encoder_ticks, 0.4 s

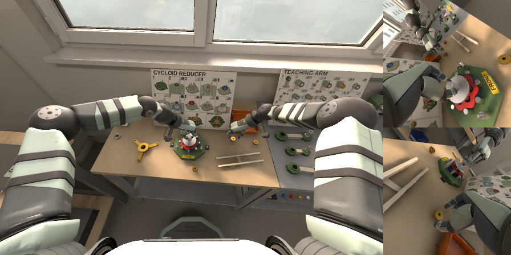R joints 109 25 9 72 -26 -43 -88, 546 -221 35, 0 0 -100, 8 100 0, 24, tips 12 14 105, 12 64 105, 6 37 63, -8 33 55. L joints 98 26 69 91 35 -13 -93, 511 7 86, -2 -2 -100, -26 97 -1, 6, tips 12 -26 104, 13 -53 105, 6 -38 53, -8 -36 47. Torso joints 647. Base. Head 0 52. Camera 131 -1 643, 62 0 -79, -1 -100 0
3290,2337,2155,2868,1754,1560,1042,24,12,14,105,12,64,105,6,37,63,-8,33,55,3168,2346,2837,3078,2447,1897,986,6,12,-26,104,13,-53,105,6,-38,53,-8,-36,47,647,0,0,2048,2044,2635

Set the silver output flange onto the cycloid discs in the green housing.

3290,2337,2155,2868,1754,1560,1042,24,12,15,105,12,65,105,6,37,62,-8,33,55,3147,2348,2848,3074,2451,1908,971,0,14,-42,99,16,-38,100,5,-37,53,-8,-35,48,647,0,0,2048,2043,2635
